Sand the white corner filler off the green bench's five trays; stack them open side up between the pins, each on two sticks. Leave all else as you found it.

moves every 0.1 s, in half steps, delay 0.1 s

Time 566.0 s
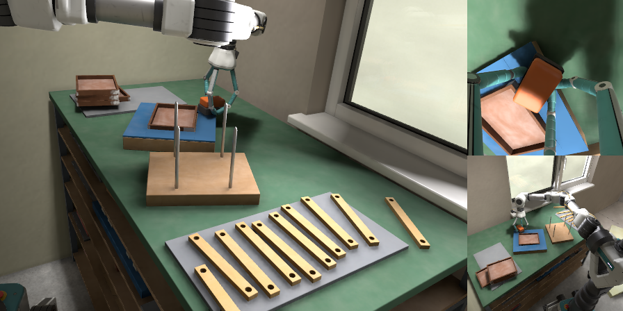C525 R493603550489599504555509417038t500460698i506517694m494517694e488521458

hold
R514494495
R502494496
hold
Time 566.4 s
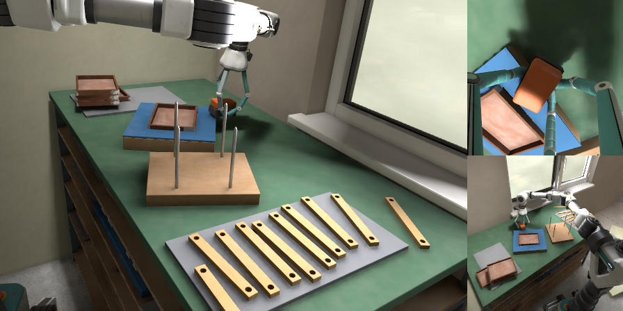C525 R501602547489599504546508412038t500460698i507517694m494517694e488521457

hold
hold
R478498524502486500500
R458498546502476500500
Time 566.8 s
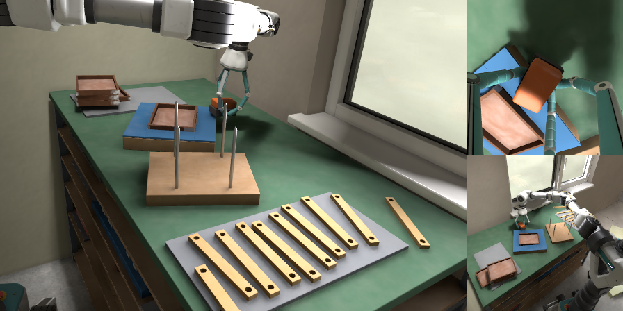C525 R502602547489599504546508412038t500460698i507517694m494517694e488521457

R440498552502476500500
R438498530
R455500486
R476500458e503524462
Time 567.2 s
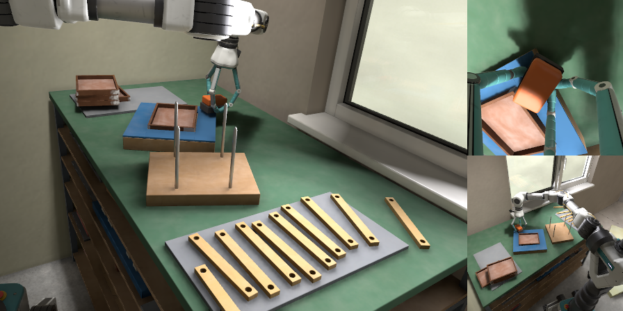C525 R493602554489599503556509418038t500460698i506517694m494517694e487519463

R508498473e503514484
R523494508
R508492527
R484494522
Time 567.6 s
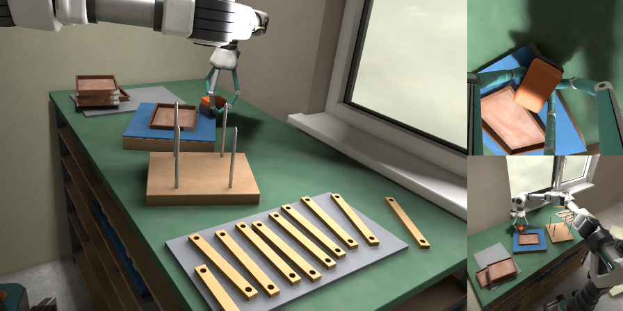C525 R494602552489599504556509418038t500460698i506517694m494517694e488521460

R472496484
R480498458
R508498473
R523494506500498502500
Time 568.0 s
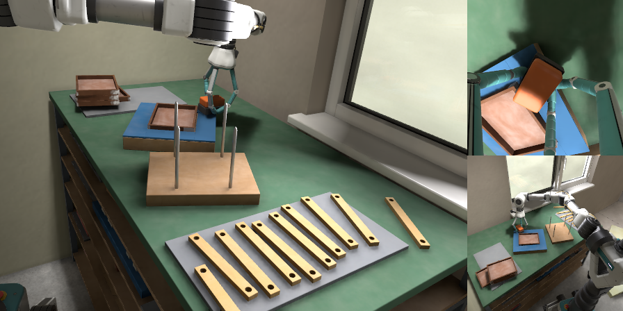C525 R493603551489599504556509417038t500461698i506517694m494517694e488520460

R509492529
R482494524
R471498487
R480500458
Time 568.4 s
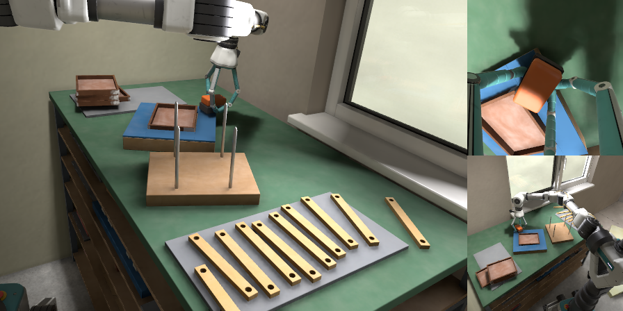C525 R493602554488599503557509418038t500460698i506517694m494517694e487519463

R508498473
R523494506
R509490529
R484494524
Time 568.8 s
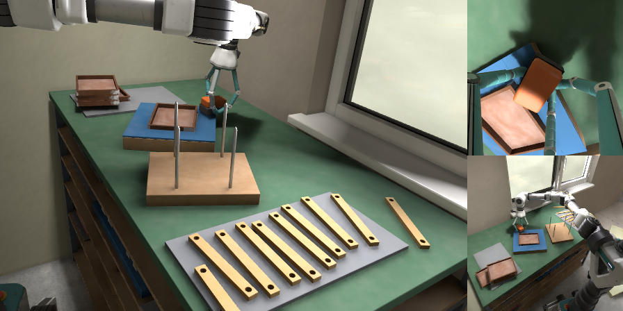C525 R494602552488599504556510418037t500460698i506517694m494517694e488520460

R472498484
R480500458e503522464
R508498473
R523494508
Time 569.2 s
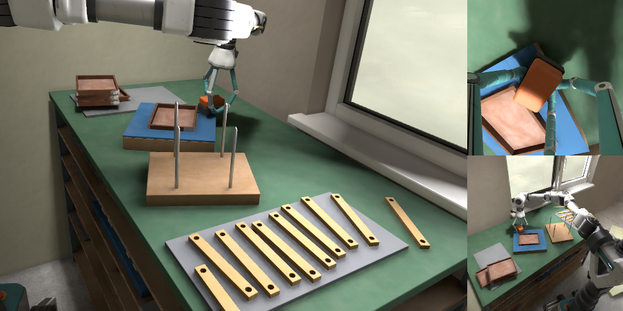C525 R492603551489599504556509418037t500460698i506517694m494517694e488520460

R509492529
R484494524
R472498484
R480498458
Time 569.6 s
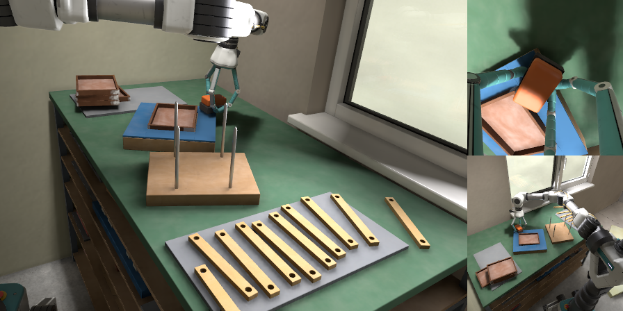C525 R493602554488599503557509418037t500460698i506517694m494517694e487519463

R508498473
R523494506
R508492527
R484494524
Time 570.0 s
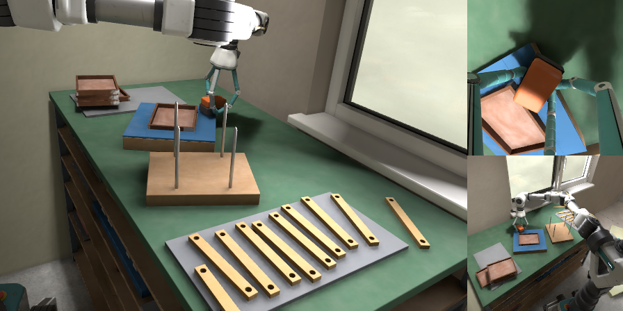C525 R494602552488599504556510418037t500460698i506517694m494517694e488520460

R473496486
R484498453500502500500
R527496447500514500500
R565492458498524500500e502512480
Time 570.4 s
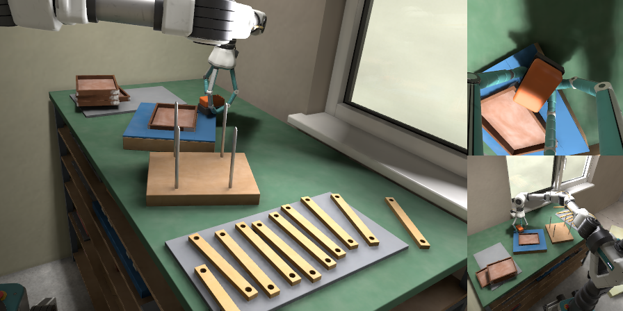C525 R492603550489599504556509417037t500460698i506517694m494517694e488520460

R566490478498522500500e500504500
Re499502508
hold
R502494496500502498500
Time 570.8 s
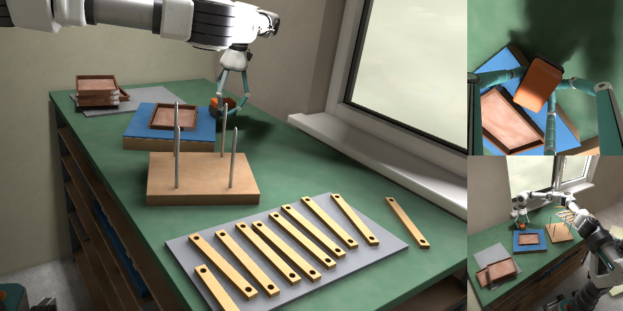C525 R501602547488599504547509412037t500460698i506517694m494517694e488522457

hold
hold
hold
R478498524500486502500
R460498548499476506500
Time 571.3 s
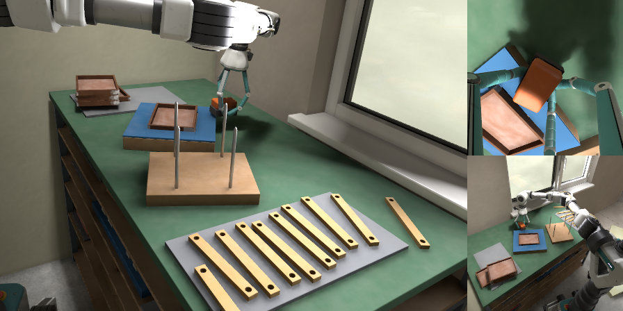C525 R502602547489599504546508412037t500460698i506517694m494517694e488522457

R443498553499476506500
R441498533
R453500488
R474502456
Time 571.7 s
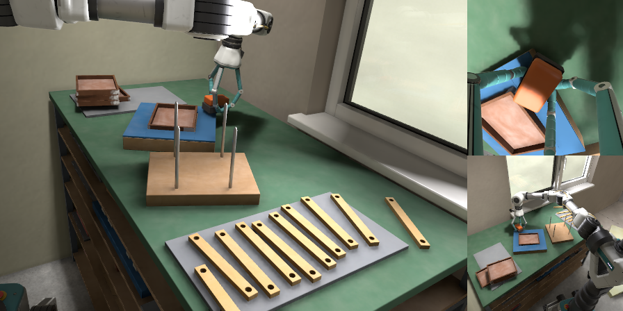C525 R494602554486599501555509417037t500460698i506517694m494517694e487518465

R508498473
R525494508
R511490529
R484494524
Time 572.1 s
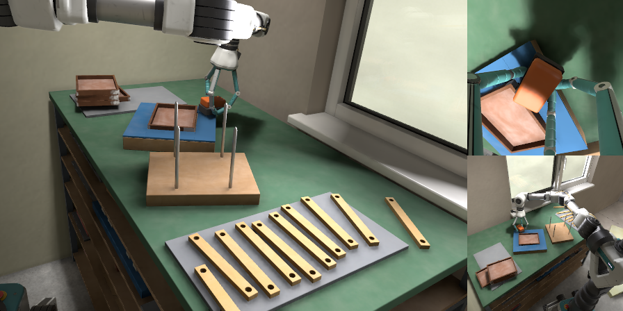C525 R494602551486599502556510417037t500460698i506517694m494517694e488520462

R471498485i490478493m510479493
R478500458
R510498473
R526494504500498500500
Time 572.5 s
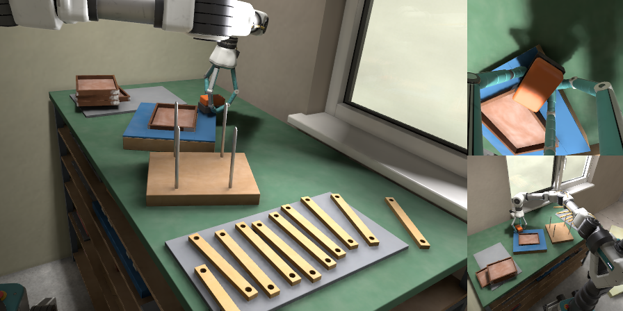C525 R492602552486599502555510417037t500460698i506517694m494516694e488519462

R513490529
R484494524
R471498487
R478500458e503524464
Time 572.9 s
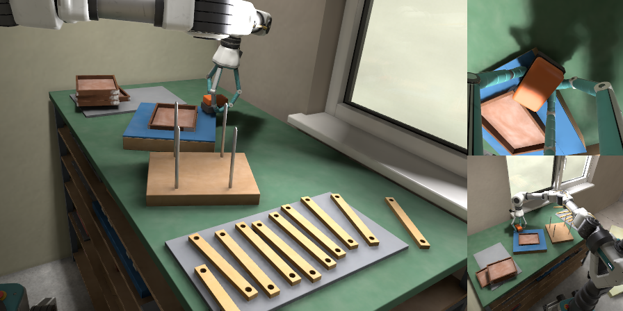C525 R494602554486599502556509418037t500460698i506517694m495516694e487518465

R510498473
R527494506
R513492529
R482492524
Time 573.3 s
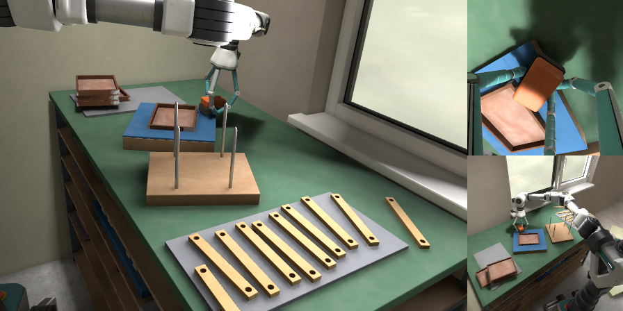C525 R494602551486599502556510418037t500460698i506517694m495516694e488520461

R471498487
R478500458
R510500473i491477493m510481494
R527496506
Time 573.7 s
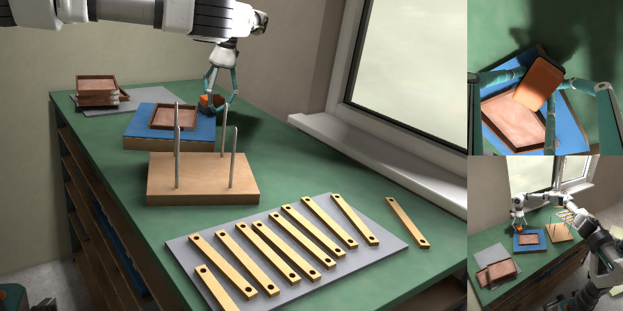C525 R492602552487599502556510418037t500460698i506517694m495516694e488520462

R513490529
R484492526
R471498491
R480500460500502500500
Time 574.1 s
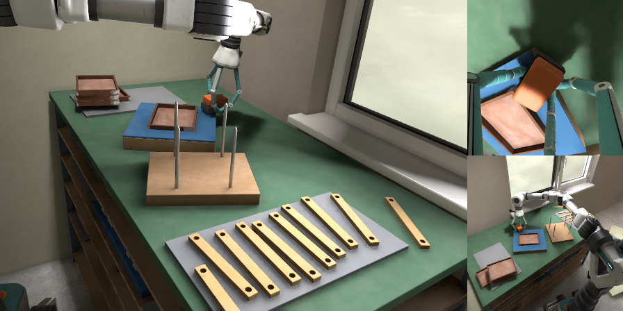C525 R494602554486599502556509418037t500460698i506517694m495516694e487519465

R528500449502514498500
R566498454499524494500
R568494472501524494500
hold
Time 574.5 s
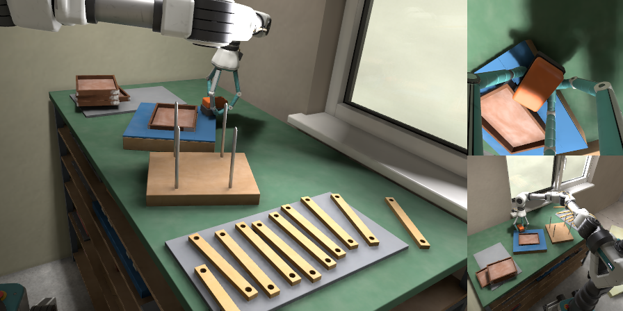C525 R496603548488599503551509415037t500460698i506517694m495516694e488521458

hold
R502496496
Ri492476493
hold
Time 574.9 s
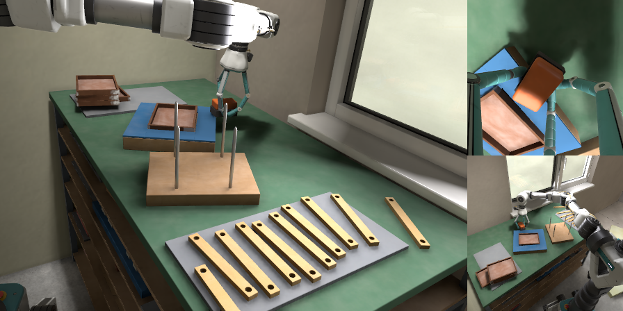C525 R502603547489599504546508411037t500460698i506517694m495516694e488521457

hold
R478494522498484504500
R458492544497470508500
R440492550497466508500
R439494532497474506500
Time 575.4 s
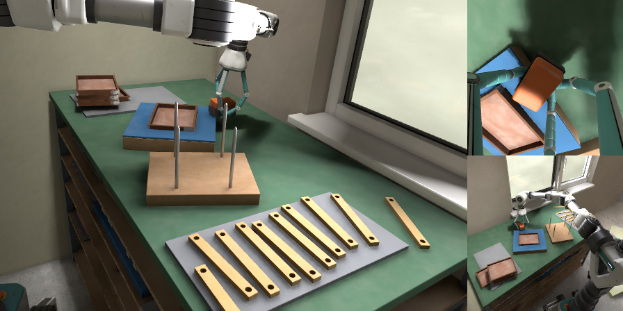C525 R499602550487599502551509415037t500460698i506517694m495516694e488520461

R453498488
R474502458e503518468
R508500473e503512486
R525494506i491475492m508481494e494494527
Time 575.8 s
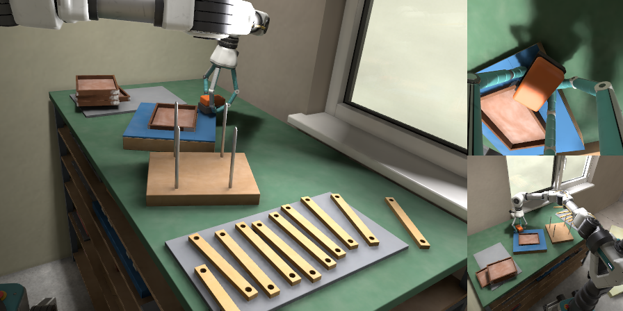C525 R492603551485599499560509421037t500460698i506517694m496516694e487519463

R511490529
R482492524
R471498485
R478502458
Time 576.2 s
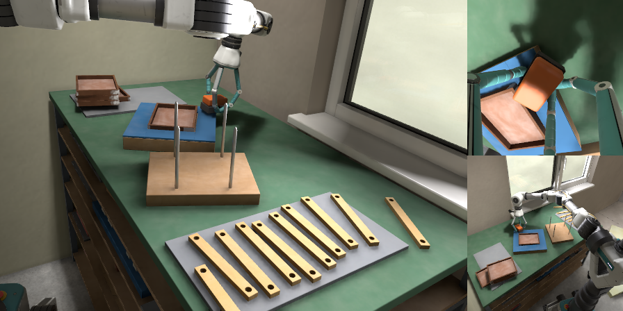C525 R494602554484599499561509421037t500460698i506517694m495516694e487518466

R508498473
R525492506
R510488527
R484492524
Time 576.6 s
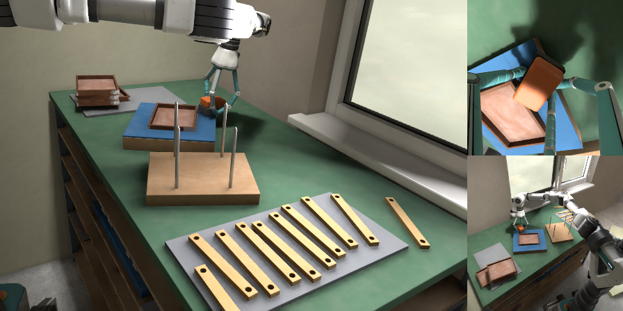C525 R493603551484599500560509421037t500460698i506517694m495516694e487519463

R471498487
R482502455502502500500
R527502447504516496500
R565498458503528494500
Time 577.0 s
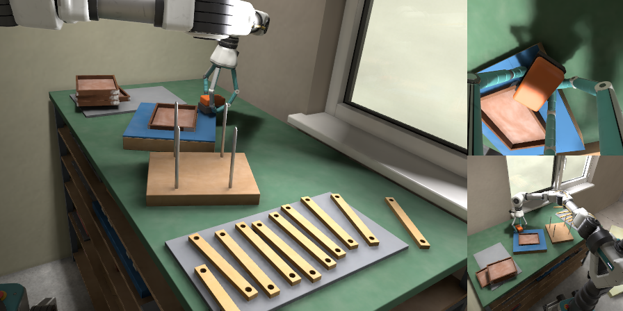C525 R492602552485599500560509421037t500460698i507517694m496516694e487519463

R566494478503526494500
R543494488
R516496495500506498500
hold
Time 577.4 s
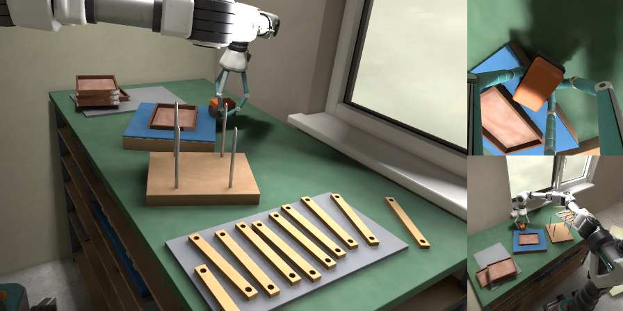C525 R501603547487599503550509414037t500460698i507517694m495516694e488521458

Ri492474493m508480494
hold
R490488501500496498500
R479476508500492498500
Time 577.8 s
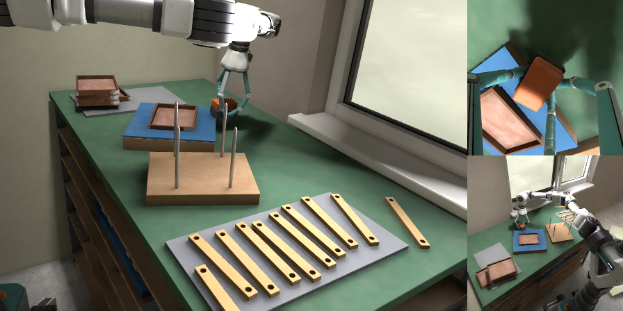C525 R502603547488599503549508413037t500460698i507516694m496516694e488521458

R456466522500482498500
R433464538500470496500
R412470554500460496500
R399478565499456494500
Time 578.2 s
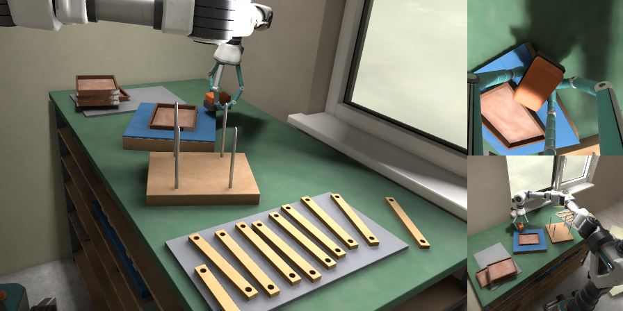C525 R495598551490599501559507419037t500460698i507516694m496516694e488520460

R392486570499454494500
R390494568499452494500
R391502562500452496500
R396510550500454496500i491474492m507481494
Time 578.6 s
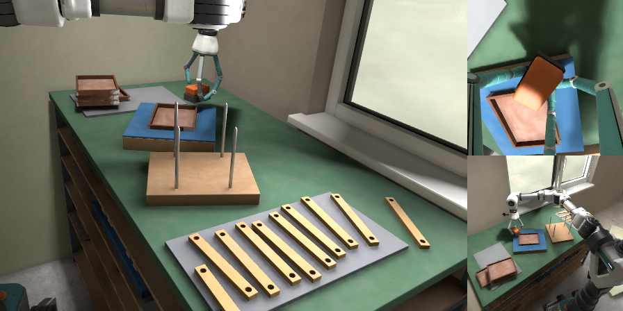C525 R478597563493600498578504438037t500460698i507516694m496516694e485515473

R412520530500460496500
R433524510500470498500
R459522496500482498500
R477512492
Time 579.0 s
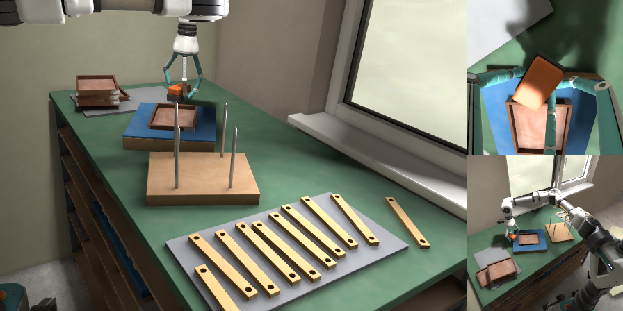C525 R465600568496600496590502456037t500460698i507516694m496516694e482513483

R491504493
hold
hold
Rm506481494
hold
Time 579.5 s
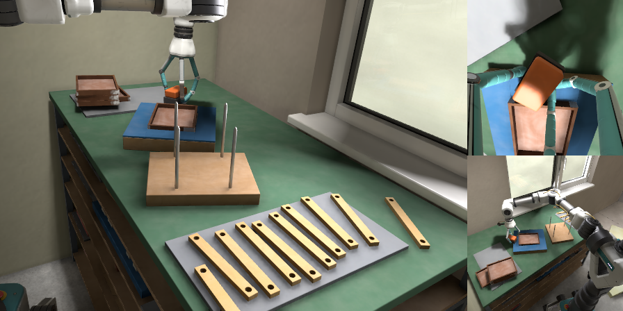C525 R463602567496600496591502458037t500460698i507516694m496516694e482513483

hold
R532496503498504502500
R567496508494508503500e494494519
R593496512492512503500e490490527
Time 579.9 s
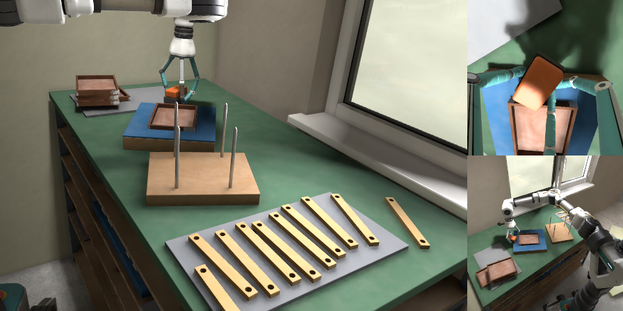C525 R464602567496600496591502458037t500460698i507516694m496516694e482513483

R597494509490512503500e485492529
R575492487m505481495
R543494466
R496500460
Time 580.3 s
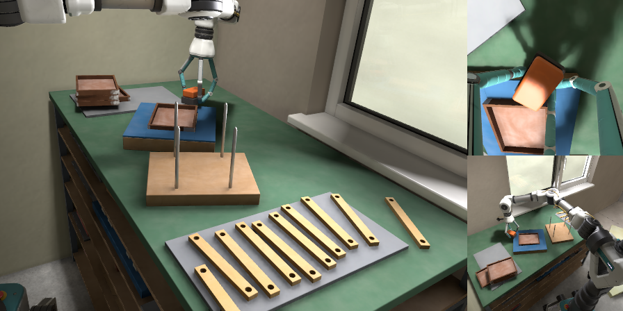C525 R479602569493599491588502452037t500460698i507516694m495516694e480512486

R463502473
R474500504
R504494526t501536491m500482497
R525490514
